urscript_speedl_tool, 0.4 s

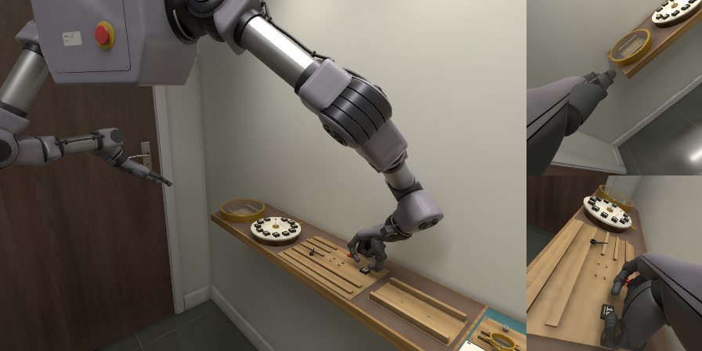R 272 448 684, -13 99 -6, -42 0 91, 14, tips 16 26 108, 23 67 110, 5 43 74, -11 40 66, -27 37 59. L -443 357 1002, 0 100 0, -83 0 -56, 29, tips 56 -104 75, 30 -143 96, 5 -153 102, -20 -145 97, -44 -123 85. Base. Camera 466, 0 28 96, 100 0 0

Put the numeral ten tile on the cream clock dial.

speedl(in_tool([0.001, -0.002, 0.003, 0.00, 0.00, 0.00]), a=5) # right
rq_move(218) # right
set_thumb([0.000, 0.000, 0.000]) # right
set_index([0.000, 0.000, 0.000]) # right
set_middle([0.000, 0.000, 0.000]) # right
set_ring([0.000, 0.000, 0.000]) # right
set_little([0.000, 0.000, 0.000]) # right
speedl(in_tool([0.000, 0.000, 0.000, 0.00, 0.00, 0.00]), a=5) # left
rq_move(178) # left
set_thumb([0.000, 0.000, 0.000]) # left
set_index([0.000, 0.000, 0.000]) # left
set_middle([0.000, 0.000, 0.000]) # left
set_ring([0.000, 0.000, 0.000]) # left
set_little([0.000, 0.000, 0.000]) # left
set_base([0.000, 0.000, 0.000])
